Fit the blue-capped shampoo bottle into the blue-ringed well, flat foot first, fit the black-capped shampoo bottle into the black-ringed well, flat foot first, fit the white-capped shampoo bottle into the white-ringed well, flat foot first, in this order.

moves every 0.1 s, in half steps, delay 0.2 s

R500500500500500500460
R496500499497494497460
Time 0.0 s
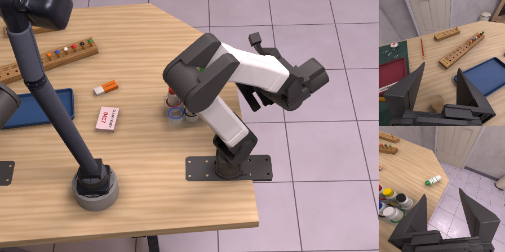C551 R526770523467546582576461553075 L360771522528544585590518461075

R489500494493486490462
R482498487488474479500
R473496481485462470500
R468496475484452463500
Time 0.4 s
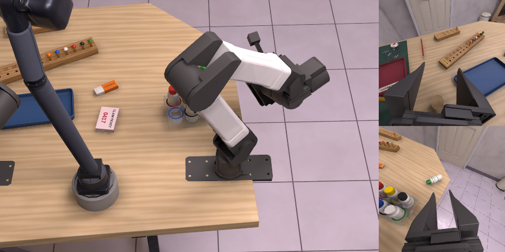C551 R525770522464551578570459559033 L360771522528544585590518461075

R466498474484448460500
R467500471485446456500
R467498471487446455500
R468500473489444455500
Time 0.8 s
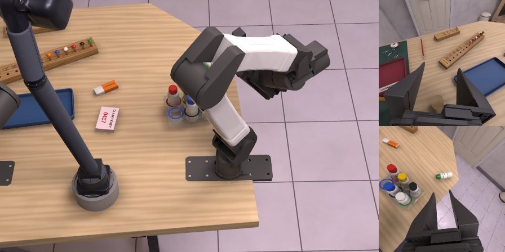C551 R519769518457567561539453579033 L360771522528544585590518461075

R468500473492444455500
R469500474496444456500
R469500474498444455500
R472500474499444456500
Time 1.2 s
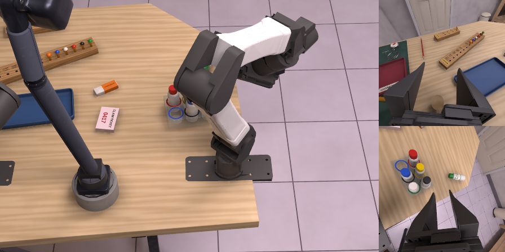C551 R513770513459581543498453588033 L360771522528544585590517461075

R472500474501444458500
R474500476503444458500
R472502477505442456500
R473502478506442458500
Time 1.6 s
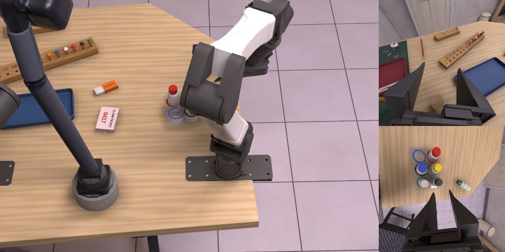C551 R508770509469590530458459581033 L360771522528544585590518461075

R473502481509444458500
R473504481511444459500
R473504481513442459500
R473506481513442459500
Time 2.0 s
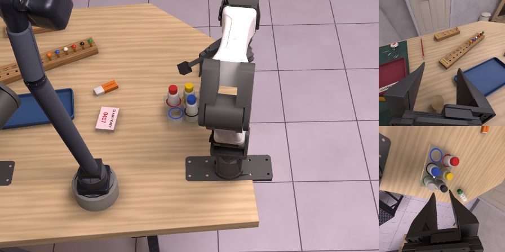C551 R503771506483595525425471559033 L360771522528544585590518461075

R473508481515442461500
R473510481516444462500
R473510481518446463500
R476508484515452469500
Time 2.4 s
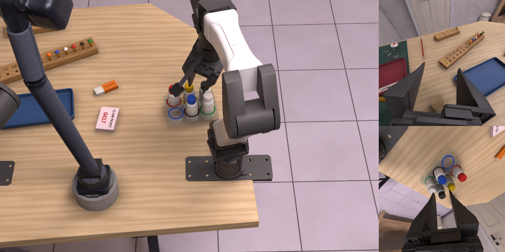C551 R499772502496595529405488528033 L360771522528544585590518461075

R480508488512462475500
R487506493509476483500
hold
hold
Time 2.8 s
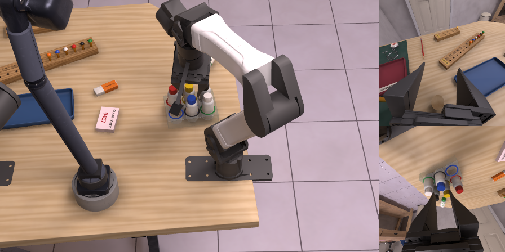C551 R495773500503593537400502504033 L360771522528544585590518461075

R500502500501498499500
hold
hold
R503508509500500500500
R507518518497502500500
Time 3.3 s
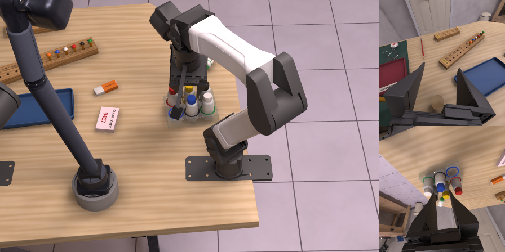C551 R495774500504593537400504502033 L360771522528544585590518461075

R508522523496502501500
R505522520496502501500
R504522513
R503528506499500501496
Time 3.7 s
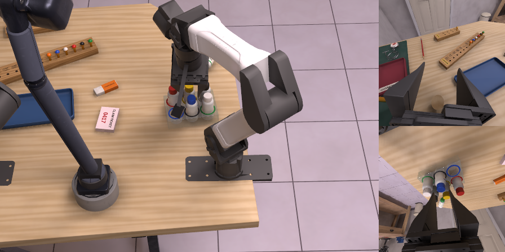C551 R496776503504593536400503503033 L360771522528544585590518461075

R501526501
R500520500
hold
hold
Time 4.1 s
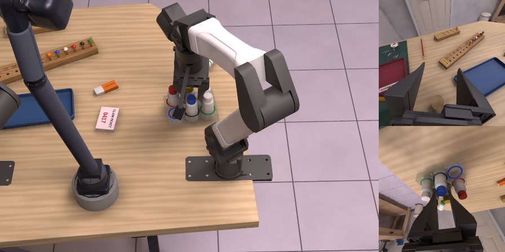C551 R496780504503593536400503503029 L360771522528544585590518461075

R500504500499500499481
hold
hold
R501496499
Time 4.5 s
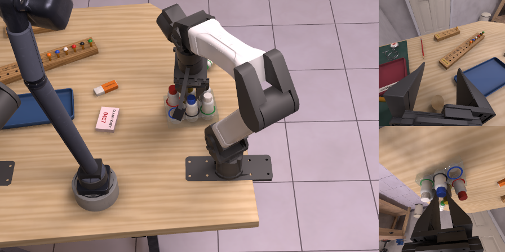C551 R496780504504593536400503503019 L360771522528544585590518461075

R500482500
R500464500
R500450500
R493450498
R483460497
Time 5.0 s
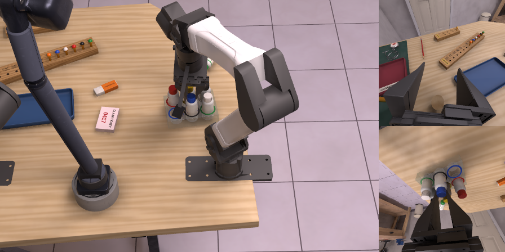C551 R496777504504594535400503503019 L360771522528544585590518461075

R468476495501500499500
R456488495
R456502495
R465512495
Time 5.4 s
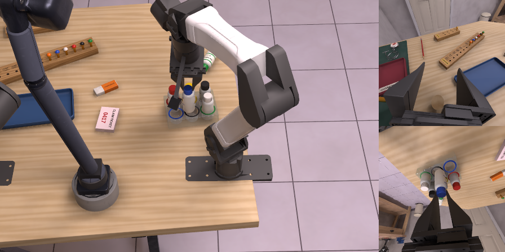C551 R492771503504593535400503503019 L360771522528544585590518461075

R477514497
hold
hold
hold
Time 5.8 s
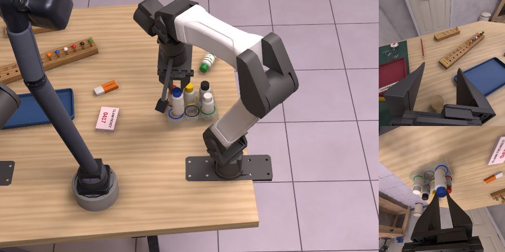C551 R487772503504593536400503503019 L360771522528544585590518461075

R497504500500500503500
R496508499
R494510497500498503500
R496512499
R497514500
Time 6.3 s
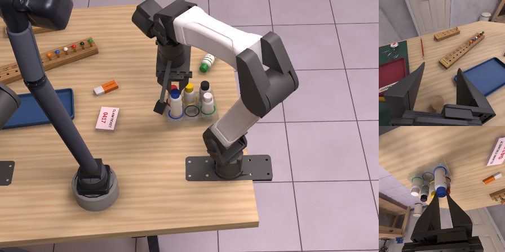C551 R486773502503593536400502502019 L360771522528544585590518461075

R500514500
R500510500
hold
hold
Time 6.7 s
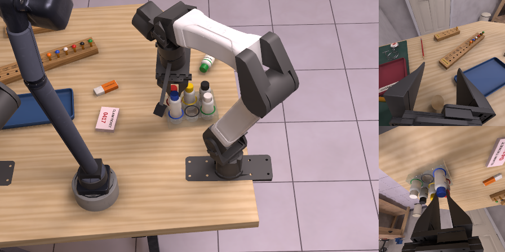C551 R486775502503593536400502502019 L360771522528544585590518461075

R499502499
R499504499
R500514500
R501524501
R500528500499500501500
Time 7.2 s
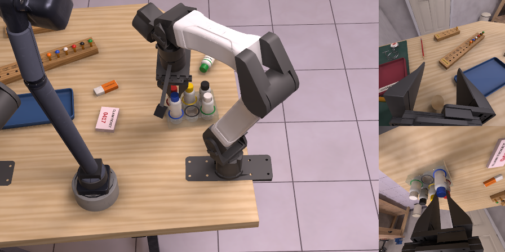C551 R486776502503593536400502502019 L360771522528544585590518461075

R501526501499500501514
R501518501
hold
hold
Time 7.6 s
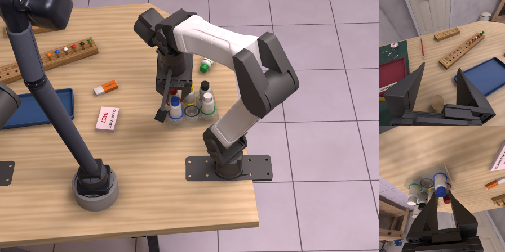C551 R486780503502593536400501502033 L360771522528544585590518461075

R499500499
R499480499
R503460500
R513450510501500501500
R527456519
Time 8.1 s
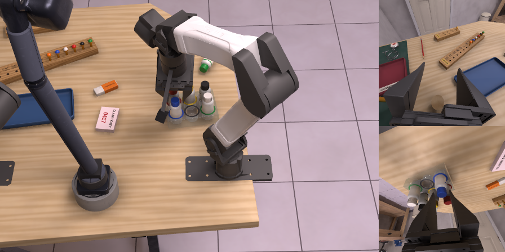C551 R486779502502594535400502502033 L360771522528544585590518461075

R543472528
R555488533500502500500
R560496536
R559498538
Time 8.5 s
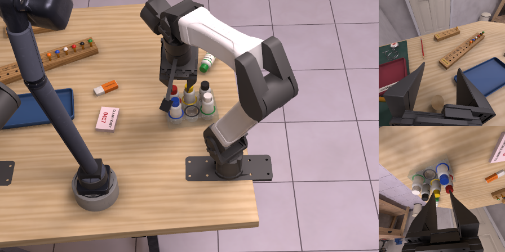C551 R492773506502593536400501502033 L360771522528544585590518461075

R553504535501500499500
R546510530
R529510519
R517508509
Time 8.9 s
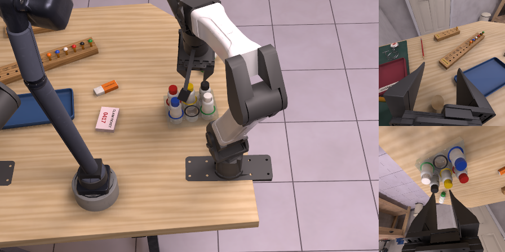C551 R501773512503593536400502503033 L360771522528544585590518461075

hold
hold
R503518503497500500500
R506530506496500499500
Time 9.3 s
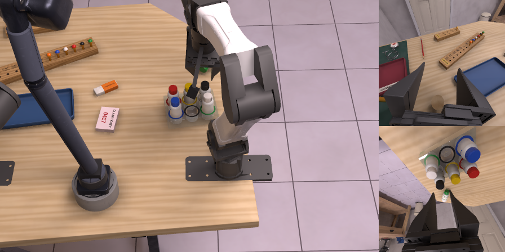C551 R504774514504593536400503503033 L360771522528544585590518461075

R506538506
R501534504499500499496
R500526503
R500516500500500500500
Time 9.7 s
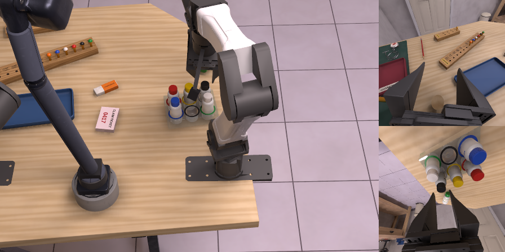C551 R505779514504594535400504503033 L360771522528544585590518461075

R500510500
hold
hold
R500502500500500500481
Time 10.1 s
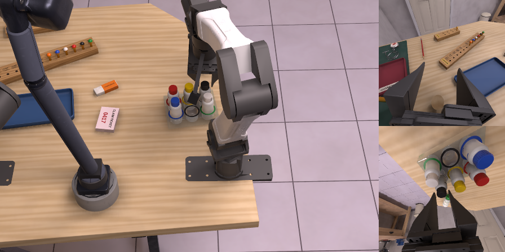C551 R505781515504594535400503503029 L360771522528544585590518461075

hold
hold
hold
R500500500
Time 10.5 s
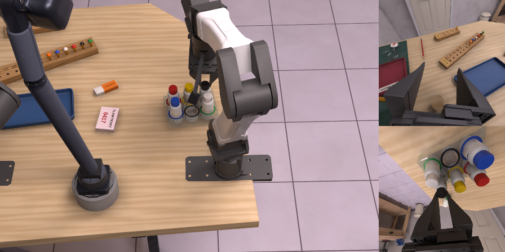C551 R505781515504594535400503503019 L360771522528544585590518461075

R500488500
R500470500
R500446500
R503428500
R500418500
R500414497
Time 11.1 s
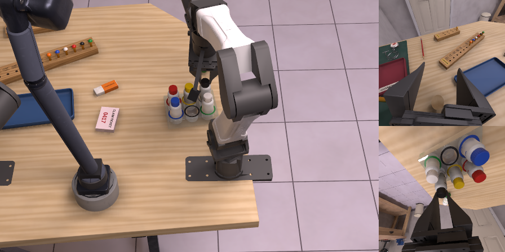C551 R505776515504594535400504503019 L360771522528544585590518461075

R494426491
R486440480500500500500
R468462456500498500500
R454484438
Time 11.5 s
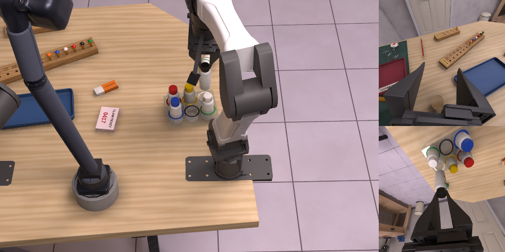C551 R505762514504593535400503503019 L360771522528544585590518461075

R458508443
R470530460503500500500
R486550477
R493560490
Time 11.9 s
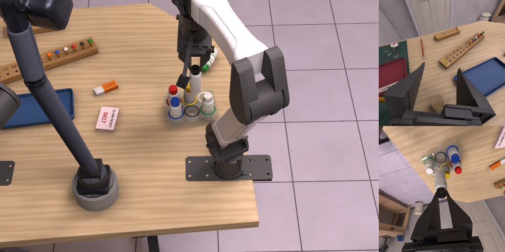C551 R498759506503593536400503502019 L360771522528544585590518461075

R497558497
R497550500
R499532501
hold
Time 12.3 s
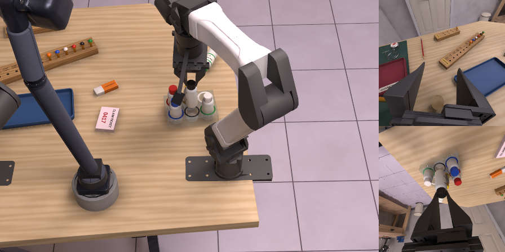C551 R496770503504593535400503502019 L360771522528544585590518461075

hold
hold
R503508500500500500500
R504514501497502500500
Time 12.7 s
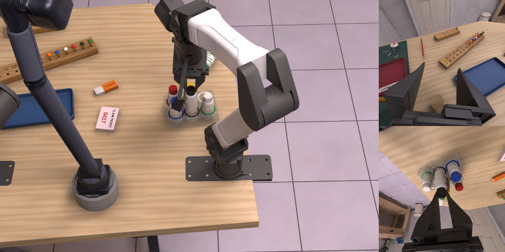C551 R496772503504593535400503502019 L360771522528544585590518461075

R501516501
R500514503
R500514503
R501516501
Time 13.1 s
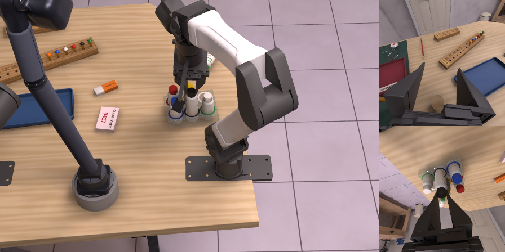C551 R496775504504594534400503503019 L360771522528544585590518461075

hold
hold
hold
R500516500
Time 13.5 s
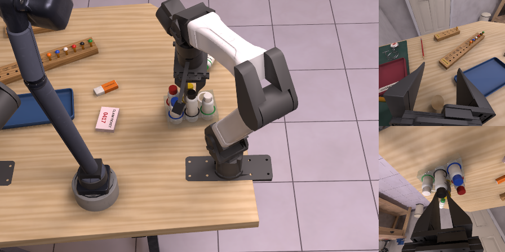C551 R496776504504594534400503503019 L360771522528544585590518461075

R500526500499500501500
R499532499
R499526499500502500514
R500518500
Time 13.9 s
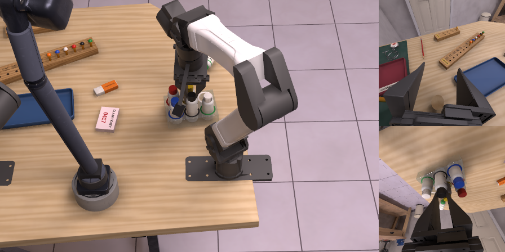C551 R496779504504594534400503503019 L360771522528544585590518461075

hold
hold
R499500499
R500482500
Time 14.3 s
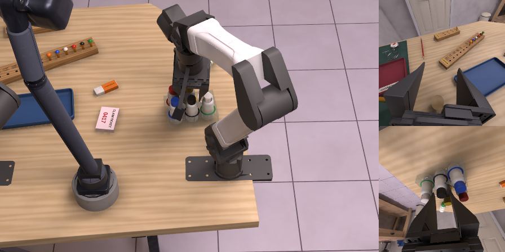C551 R496781504504594534400503504033 L360771522528544585590518461075

R503462500
R510448502501498501500
R521452502
R534470501
R541488499503500500500
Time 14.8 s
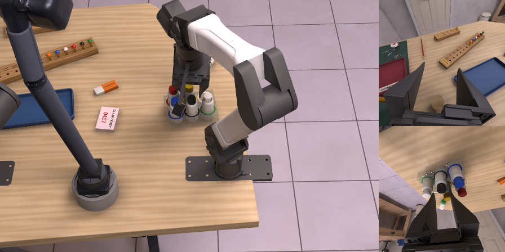C551 R497775504504594534400503503033 L360771522528544585590518461075

R540500501
R535508499
R523510498
hold
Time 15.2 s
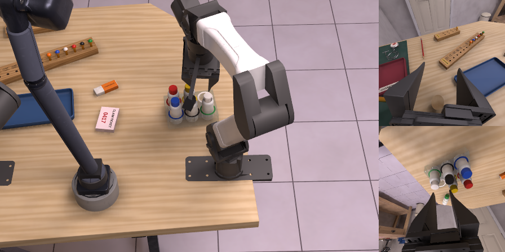C551 R504773504504593536400503504033 L360771522528544585590518461075

hold
R500502500
R500504500
R501516504
R503528506
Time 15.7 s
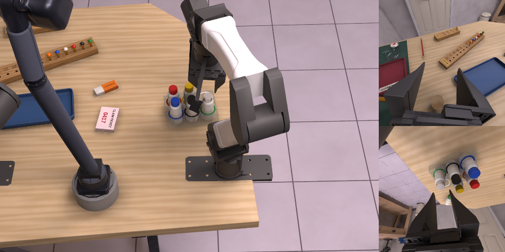C551 R506774504504593536400503504033 L360771522528544585590518461075

R503534506
R501532504500498500496
R500524503
R499516501
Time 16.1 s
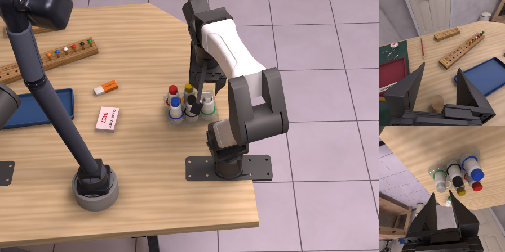C551 R506778505504593536400503504033 L360771522528544585590518461075

R500510500
hold
hold
R499502499500500500481
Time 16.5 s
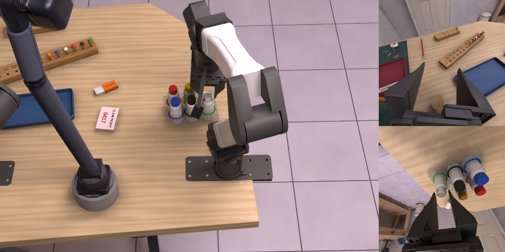C551 R506780505504593536400503503029 L360771522528544585590518461075

hold
hold
hold
R500500500
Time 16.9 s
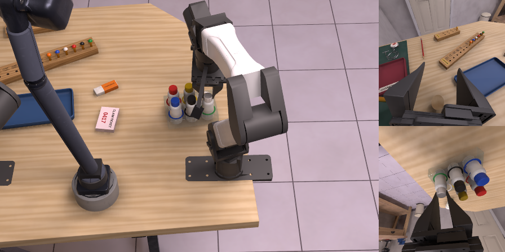C551 R506781505504593536400503503019 L360771522528544585590518461075

R500490500
R499474499497500500500
R500456500
R500446500
R498454510
R498466521500500500500
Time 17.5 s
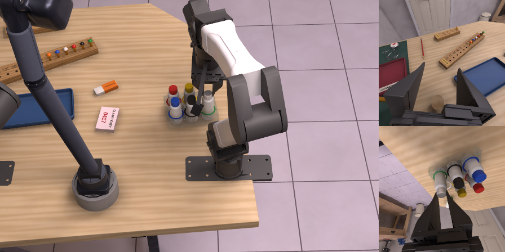C551 R506776505504594535400503503019 L360771522528544585590518461075

R495482538
R494494548
R494508545
R495516535
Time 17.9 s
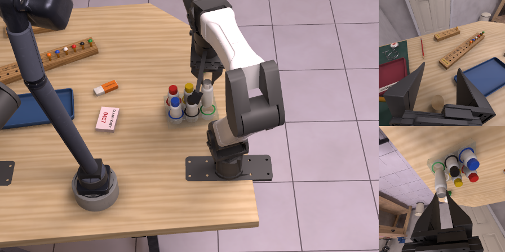C551 R506771509504594535400503503019 L360771522528544585590518461075

R497512520
hold
hold
hold
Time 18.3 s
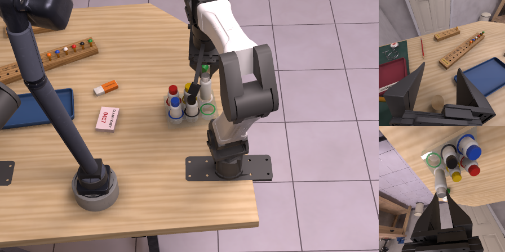C551 R505773514504593536400503503019 L360771522528544585590518461075

R501508501497500500500
R500512503
R501514501
R500514500
R500516500
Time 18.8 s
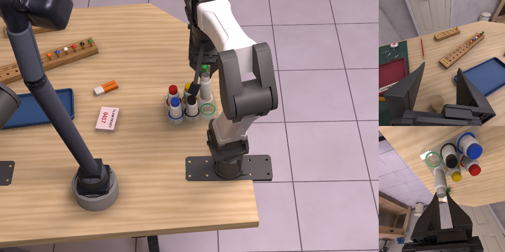C551 R505774515504594535400503503019 L360771522528544585590518461075

R500518500
hold
hold
hold
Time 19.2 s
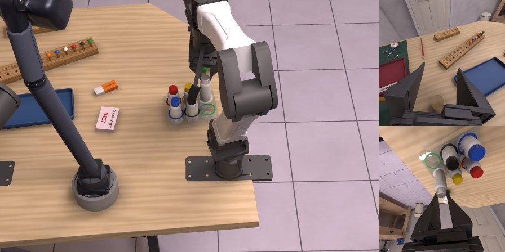C551 R505776515504594535400503503019 L360771522528544585590518461075

R500514500
R500526500
R503530500
R501528501500500500514
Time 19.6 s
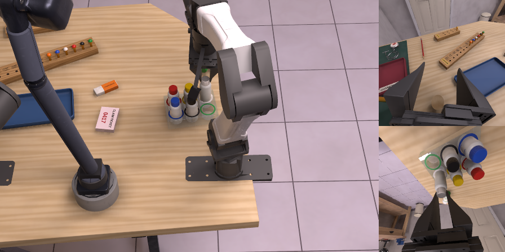C551 R505778515504594535400503503019 L360771522528544585590518461075

hold
hold
hold
R500500500
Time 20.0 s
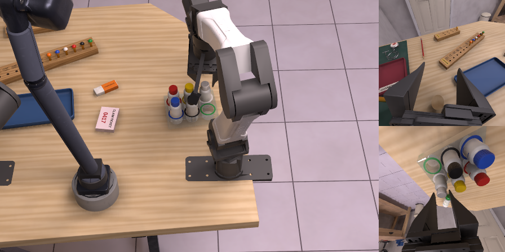C551 R505781515504594535400503503033 L360771522528544585590518461075

R500482500
R501456499
R499428493
R497412483503500500540
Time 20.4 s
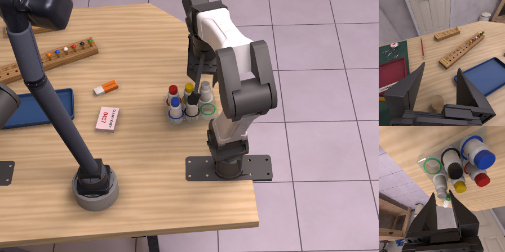C551 R505780514504594534400503503033 L360771522528544585590518461075

R495410469503500500540
R495414457501500499526
R496432456500500500500
R498450460
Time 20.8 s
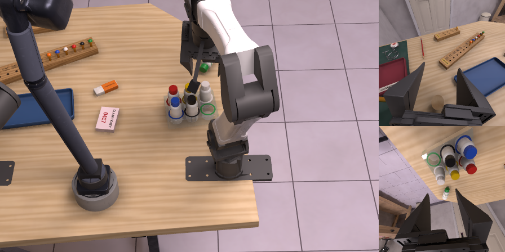C551 R504766511504593535400503503075 L360771522528544585590518461075

R500472472
hold
hold
R500494500
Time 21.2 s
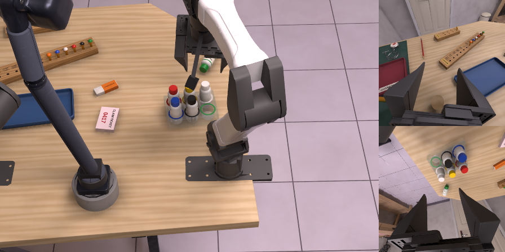C551 R504758505504594535400503503075 L360771522528544585590518461075

hold
hold
hold
hold
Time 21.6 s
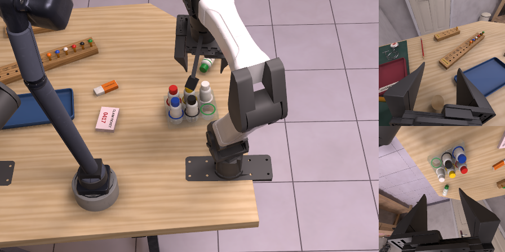C551 R504758505504594535400503503075 L360771522528544585590518461075

hold
hold
hold
hold
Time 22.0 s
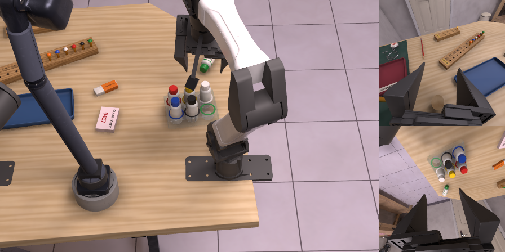C551 R504758505504594535400503503075 L360771522528544585590518461075

hold
hold
hold
hold
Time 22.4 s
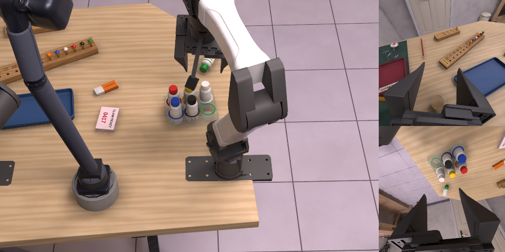C551 R504758505504594535400503503075 L360771522528544585590518461075

done
